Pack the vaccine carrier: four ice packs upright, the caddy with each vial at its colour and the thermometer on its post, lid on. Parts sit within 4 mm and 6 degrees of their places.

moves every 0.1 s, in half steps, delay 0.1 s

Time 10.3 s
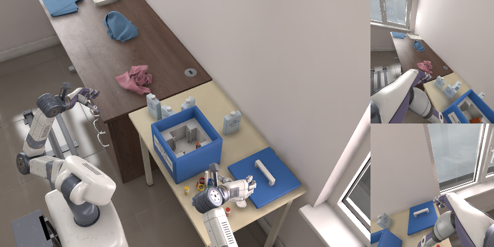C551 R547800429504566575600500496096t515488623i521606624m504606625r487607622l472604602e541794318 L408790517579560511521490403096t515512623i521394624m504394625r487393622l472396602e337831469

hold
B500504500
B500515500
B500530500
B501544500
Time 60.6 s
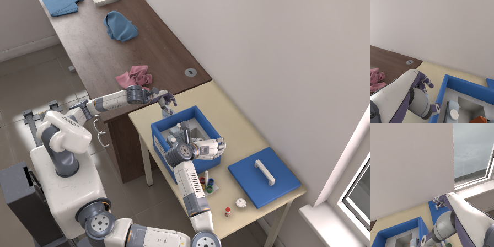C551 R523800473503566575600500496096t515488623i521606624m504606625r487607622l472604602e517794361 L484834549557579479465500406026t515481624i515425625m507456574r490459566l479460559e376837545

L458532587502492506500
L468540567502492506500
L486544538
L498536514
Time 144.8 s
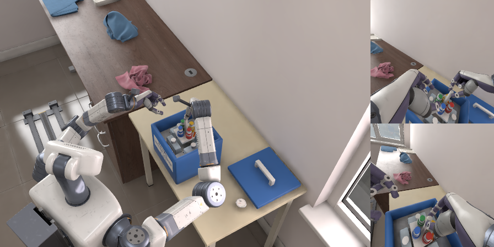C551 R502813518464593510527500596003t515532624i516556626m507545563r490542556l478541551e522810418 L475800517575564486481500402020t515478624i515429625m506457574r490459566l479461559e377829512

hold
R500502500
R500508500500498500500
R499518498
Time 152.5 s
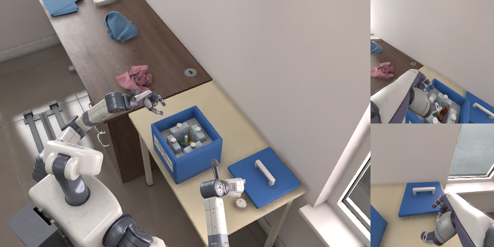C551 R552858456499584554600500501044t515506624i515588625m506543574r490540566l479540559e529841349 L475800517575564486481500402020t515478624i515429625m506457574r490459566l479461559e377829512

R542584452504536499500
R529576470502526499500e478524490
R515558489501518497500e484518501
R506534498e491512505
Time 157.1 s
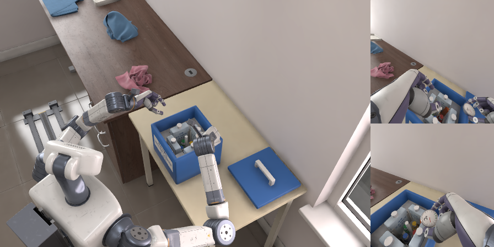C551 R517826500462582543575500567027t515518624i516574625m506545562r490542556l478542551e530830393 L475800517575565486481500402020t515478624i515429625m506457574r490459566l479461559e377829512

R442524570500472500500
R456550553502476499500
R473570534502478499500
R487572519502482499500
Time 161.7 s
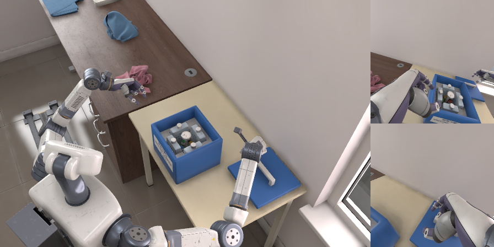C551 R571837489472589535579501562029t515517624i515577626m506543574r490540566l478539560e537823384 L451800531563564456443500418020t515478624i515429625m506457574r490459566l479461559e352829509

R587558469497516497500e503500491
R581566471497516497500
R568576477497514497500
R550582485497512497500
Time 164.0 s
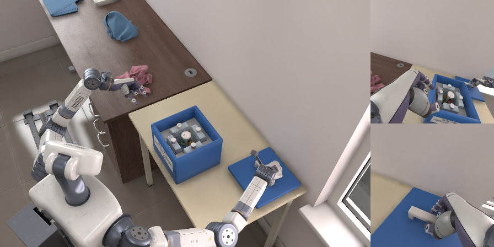C551 R593873483481591536588500548011t516527624i516564626m506543574r490540566l478539560e533830387 L451801531563564456443500418020t515478624i515429625m506457574r490459566l479461559e352829509

Rt500504500i500499500
Rt500502500i501495499
Rt500507498i501490497m500500498r500500499l501500499
Rt501512496i502484495m500500497r500500497l501500497
Rt501514495i502484494m500500497
Rt501516496i503484495m500500497r500500497l501500497
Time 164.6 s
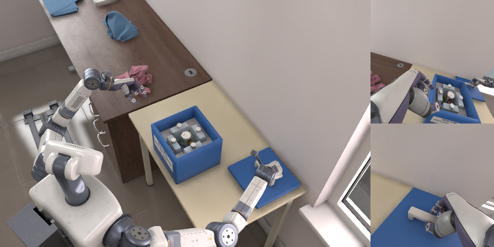C551 R593873483481591536588500548008t515529624i515561626m506544572r490540564l479539557e533830387 L451801531563564456443500418020t515478624i515429625m506457574r490459566l479461559e352829509

Rm500500497r500500497l500500498
R500500500t501515496m500500497l500500498
Rm500500497r500500497l500500498
R500488500
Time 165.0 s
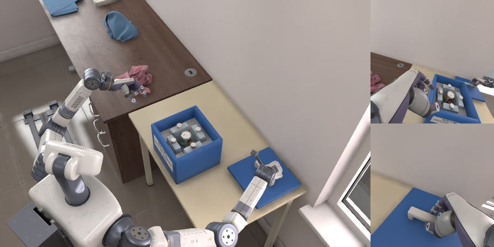C551 R593873483481591536588500548008t516530625i516561626m507544569r490540561l479539555e533830387 L451800531563564456443500418020t515478624i515429625m506457574r490459566l479461559e352829509

R499466498m500500497r500501497l500501498
R499436496500500500500
R494410494t502515495m500500497r499501498l500501498
R486396488e521468475
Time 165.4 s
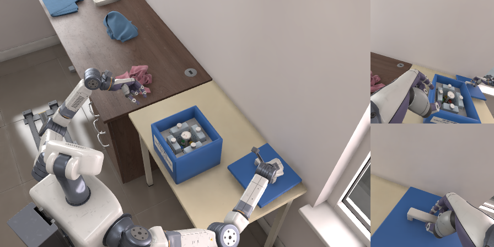C551 R593862483481591535588500548008t514530624i516561626m507544565r490541558l479541552e535827385 L451801531563564456443500418020t515478624i515429625m506457574r490459566l479461559e352829509

R478392482e524466468
R468394476t504515496m500501498r500501499l500501499
R457398478
R448402480
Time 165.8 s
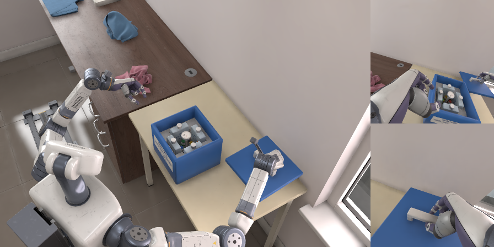C551 R588844479481592536588500548008t515530624i516561626m507545563r490542557l478541551e538822379 L451801531563564456443500418020t515478624i515429625m506457574r490459566l479461559e352829509

R438408483
R431416488
R425418494
R421426501
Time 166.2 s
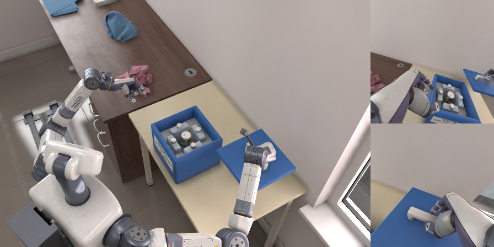C551 R575826476481592536588500548008t516530624i516561626m507545562r490542556l478542551e540819375 L451801531563564456443500418020t515478624i515429625m506457574r490459566l479461559e352829509

R414432506
R407440512
R403448517e499480532
R401454524e496482541
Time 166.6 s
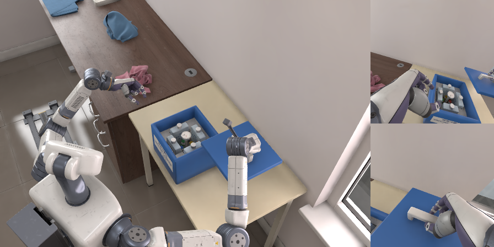C551 R558813477481592536588500548008t516530624i516561626m507545562r490542556l478542551e541815377 L451801531563564456443500418020t515478624i515429625m506457574r490459566l479461559e352829509

R399462527e492484549
R395470534e487488559
R395476539e482490564
R397486544e478490570
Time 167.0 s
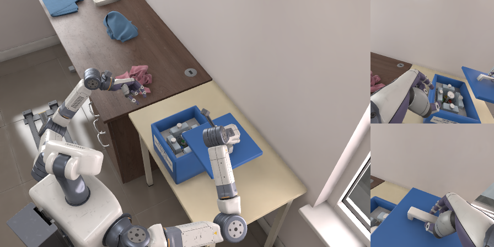C551 R537806484481591536588500548008t516530624i516561626m507545562r490542556l478542551e539812387 L451801531563564456443500418020t515478624i515429625m506457574r490459566l479461559e352828509

R398490550500498500500e472492571
R400498556e465494576
R406502562e460490575
R415512570e457492572
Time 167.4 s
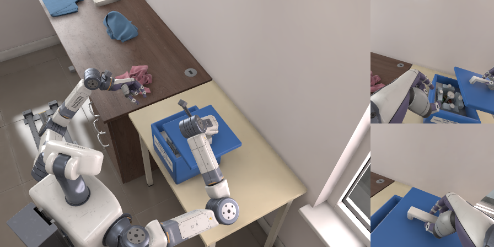C551 R516805494481591536587500548008t516529624i516561626m507545562r490542556l478542551e534811402 L451801531563564456443500418020t515478624i515429625m506457574r490459566l479461559e352829509

R431524574501498502500
R450538574e463502549
R469550568e476494532
R486550557e484496522
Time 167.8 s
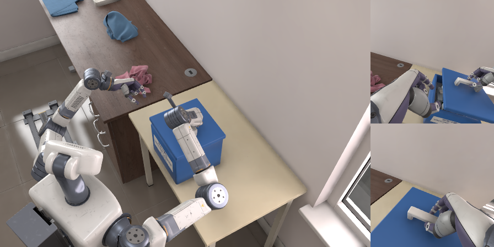C551 R503811509480591535587501549008t516530624i516561626m507545562r490542556l478542551e525810415 L451801531563564456443500418020t515478624i515429625m506457574r490459566l479461559e352829509

R500542540e487506512
R503526522e492508507
R504512511
hold
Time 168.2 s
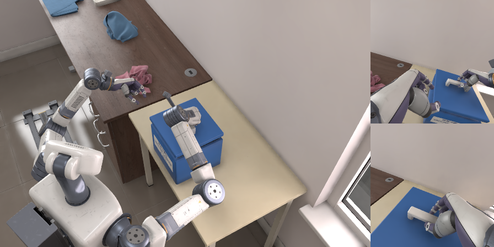C551 R502819517480591535587500549008t516529624i516561626m507545562r490542556l478542551e522810418 L451801531563564456443500418020t515478624i515429625m506457574r490459566l479461559e352828509

hold
hold
hold
hold
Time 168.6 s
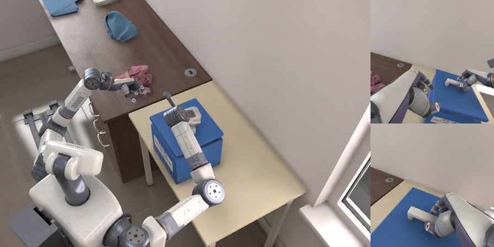C551 R502820517480591535587500549008t516529624i516561626m507545562r490542556l478542551e522811418 L451801531563564456443500418020t515478624i515429625m506457574r490459566l479461559e352829509

hold
R499500498499502498500
R499504496
R497508497497502499500
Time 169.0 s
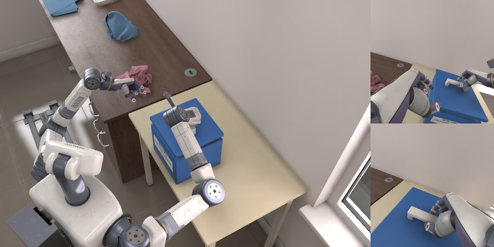C551 R502820517481592535587500548008t516530624i516561626m507545562r490542556l478542551e522811419 L451801531563564456443500418020t515478624i515429625m506457574r490459566l479461559e352829509

R499510496497500499500
R499510496499500498500
R499510496
R499512498
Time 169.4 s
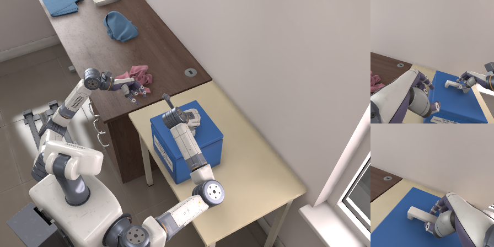C551 R502823517482592534588499548008t516530624i516561626m507545562r490542556l478542551e522812418 L451801531563564456443500418020t515478624i515429625m506457574r490459566l479461559e352829509

R500512500
R500512500
R499510498
hold
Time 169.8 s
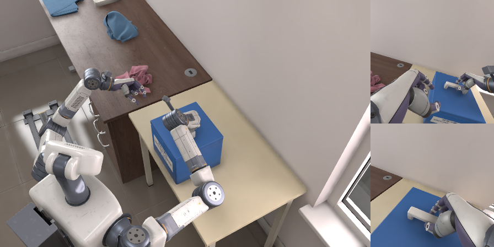C551 R502826517482592535588499548008t516530624i516561626m507545562r490542556l478542551e522814418 L451801531563564456443500418020t515478624i515429625m506457574r490459566l479461559e352829509

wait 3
R500502500t501508498i500492498
Rt499500500i500499500
Rt500498500i500502500
Rt500496500i500504500
Rt500490500i500512499m500500502r500499502l500499501
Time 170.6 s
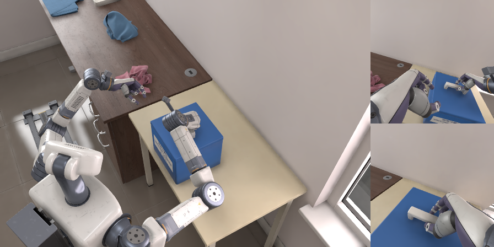C551 R502826516482592535588499548011t516528625i516563626m507545562r490542556l478542551e522814417 L451800531563564456443500418020t515478624i515429625m506457574r490459566l479461559e352829509

Rt500488500i500513499m500499507l500500503
Rt499494499i499508499m500498508r500499506l500499503
Rt499499500m500499507r500499504l501498506
Rm500500505
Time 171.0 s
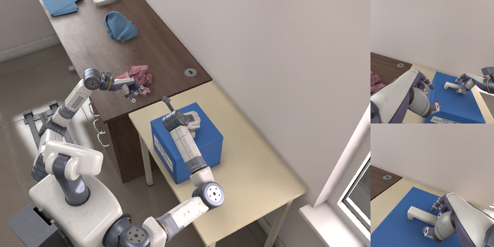C551 R502826516482592535588499548027t516517624i516575625m507544568r490541559l478541554e522814417 L451801531563564456443500418020t515478624i515429625m506457574r490459566l479461559e352829509

Rr500500502l500500503
Rt500501500m500500502r500500502l500500502
Rr500500502
R500490500t500491500i500509500r500500502
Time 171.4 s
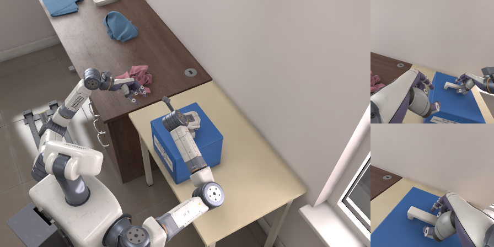C551 R502826516482592535588499548025t515519625i515575625m507543573r490540563l478539559e522814417 L451801531563564456443500418020t515478624i515429625m506457574r490459566l479461559e352829509

R500472500t500490500r500500502
R504456486r500500502
R510452465
R520454442i500501500e534480467
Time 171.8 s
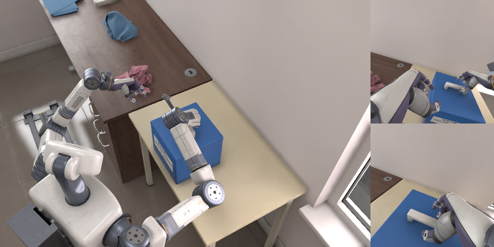C551 R502820515482592535588499548038t515510625i515583625m507543574r490540566l478539559e522812418 L451801531563564456443500418020t515478624i515429625m506457574r490459566l479461559e352829509

R526456423
R529458411
R528462408
R526466406
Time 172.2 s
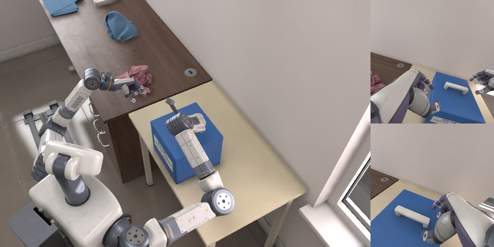C551 R508811499482592535588499548040t515509625i515584625m507543574r490540566l478539559e530809409 L451800531563564456443500418020t515478624i515429625m506457574r490459566l479461559e352829509

R522470409e538482434
R518476421e540470431
R510484438e529468445
R504494459e519480461
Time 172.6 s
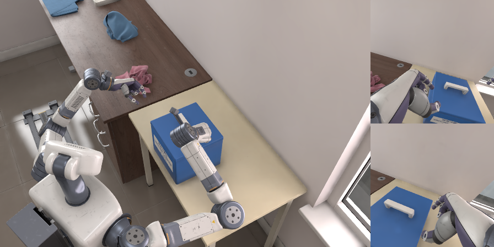C551 R512805482482592535588499548040t515509625i515584625m507543574r490540566l478539559e538806396 L451801531563564456443500418020t515478624i515429625m506457574r490459566l479461559e352829509

R501498483
hold
hold
hold
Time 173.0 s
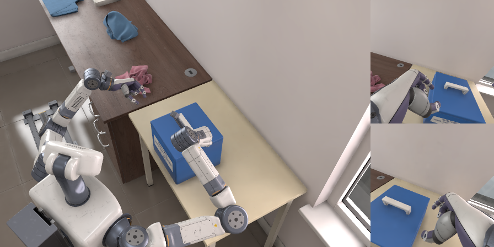C551 R512805478482592535588499548040t515509625i515584625m507543574r490540566l478539559e540804390 L451801531563564456443500418020t515478624i515429625m506457574r490459566l479461559e352829509

hold
hold
hold
hold
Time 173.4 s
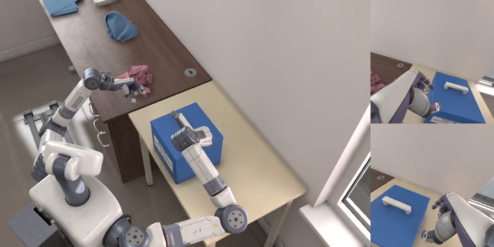C551 R512804478482592535588499548040t515509625i515584625m507543574r490540566l478539559e540804390 L451800531563564456443500418020t515478624i515429625m506457574r490459566l479461559e352829509

hold
hold
hold
hold
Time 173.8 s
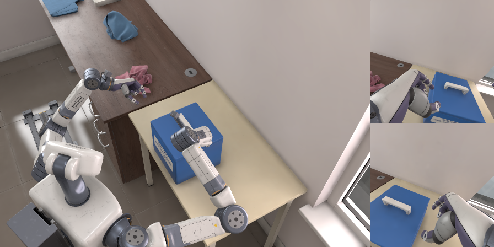C551 R512805478482592535588499548040t515509625i515584625m507543574r490540566l478539559e540804391 L451801531563564456443500418020t515478624i515429625m506457574r490459566l479461559e352829509

done
